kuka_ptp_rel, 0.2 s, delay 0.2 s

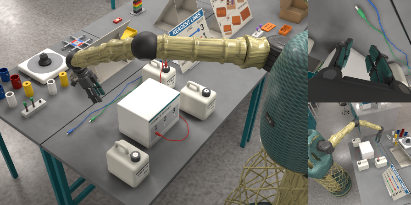R joints 98 12 -44 55 40 -79 -25, 768 -633 157, -36 16 -92, -40 -92 0, 45. Torso joints 815. Base. Camera 849 807 1396, -19 -72 -67, -97 26 0

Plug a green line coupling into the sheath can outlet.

PTP_REL {A1 1.38, A2 0.36, A3 3.24, A4 3.98, A5 0.30, A6 10.33, A7 -15.42}
